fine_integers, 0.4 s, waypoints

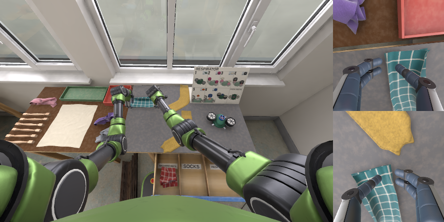R 680 76 804, 0 0 -100, -99 12 0, 29, tips 0 -24 146, 12 22 147, -12 22 147. L 680 293 804, -1 0 -100, 98 -21 -1, 28, tips 0 23 145, 12 -22 147, -12 -22 147. Base. Head 0 57. Camera 105 2 1601, 54 0 -84, 0 -100 0
67984,7575,80447,20779,-23513,-24,2878,0,-2363,14569,1151,2216,14671,-1152,2236,14678,68001,29251,80430,-24407,-19668,85,2839,0,2332,14515,1152,-2229,14670,-1152,-2206,14683,0,0,0,17,9992

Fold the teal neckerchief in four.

68186,7495,78176,20871,-23411,-23,2932,0,-2381,14616,1151,2262,14683,-1152,2282,14690,68180,29220,78245,-24367,-19822,-5,2900,0,2373,14525,1151,-2274,14682,-1151,-2252,14695,-16,-13,0,17,9988
